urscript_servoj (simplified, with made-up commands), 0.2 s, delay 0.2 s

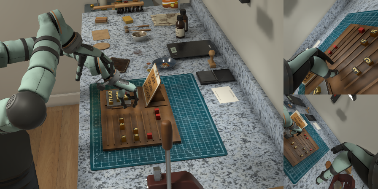R joints 115 83 -60 120 134 -115 103, 420 -207 326, 0 0 -100, 100 0 0, 81, tips 13 -10 103, 18 89 104, 3 90 105. L joints 85 38 -67 96 78 -93 96, 564 20 63, 0 0 -100, -99 15 0, 11, tips 12 -23 105, 13 -55 105, 5 -38 60. Torso joints 238. Base. Camera 260 -1457 952, 20 85 -49, 96 -27 -6
right: servoj([2.0026, 1.4563, -1.0419, 2.0959, 2.3336, -2.0084, 1.7948])
right: rq_move(0)
right: set_thumb([0.013, -0.010, 0.103])
right: set_index([0.018, 0.089, 0.104])
right: set_middle([0.003, 0.090, 0.105])
left: servoj([1.4890, 0.6609, -1.1767, 1.6719, 1.3649, -1.6165, 1.6797])
left: rq_move(219)
left: set_thumb([0.012, -0.023, 0.105])
left: set_index([0.013, -0.055, 0.105])
left: set_middle([0.005, -0.038, 0.060])
set_torso([0.238])
set_base([0.000, 0.000, 0.0000])

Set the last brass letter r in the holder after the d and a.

right: servoj([2.0022, 1.4576, -1.0410, 2.0972, 2.3338, -2.0072, 1.7945])
left: servoj([1.5833, 0.3836, -1.2089, 1.4543, 1.3579, -1.6627, 1.7552])
left: rq_move(221)
left: set_index([0.013, -0.056, 0.105])
left: set_middle([0.005, -0.037, 0.061])
